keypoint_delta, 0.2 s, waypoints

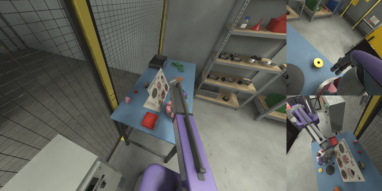R 374 709 649, 0 100 1, 95 0 -31, 45, tips 15 17 122, 23 77 123, 7 77 123, -8 31 77, -18 32 69. Base. Camera 837, 0 72 70, 100 0 0

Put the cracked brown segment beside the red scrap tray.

R498487449503501512499500481t499499499i500500500m500500500r500500500l501500502 B500500500
